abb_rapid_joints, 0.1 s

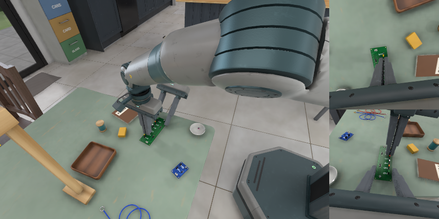R joints 77 -6 -86 52 -70 47 -47, 685 307 17, -1 76 -65, 100 1 0, 49. L joints -63 146 31 78 126 -57 112, 697 385 26, 0 0 -100, 100 2 0, 3. Torso joints 557. Camera 402 679 544, 41 -58 -71, -85 -53 -5
T_ROB_R: MoveAbsJ [77.0,-6.4,-86.2,52.2,-70.1,46.7,-46.6], vmax, fine, tool0;
T_ROB_R: g_MoveTo 48.8;
T_ROB_L: MoveAbsJ [-63.1,146.0,31.5,77.8,125.8,-57.4,112.4], vmax, fine, tool0;
T_ROB_L: g_MoveTo 3.3;
Set_torso [557.2];

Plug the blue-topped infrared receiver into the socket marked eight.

T_ROB_R: MoveAbsJ [76.8,-6.6,-86.5,51.9,-70.3,46.7,-46.6], vmax, fine, tool0;
T_ROB_R: g_MoveTo 38.8;
T_ROB_L: MoveAbsJ [-62.7,145.9,31.6,77.8,126.0,-58.0,112.2], vmax, fine, tool0;
T_ROB_L: g_MoveTo 0.0;
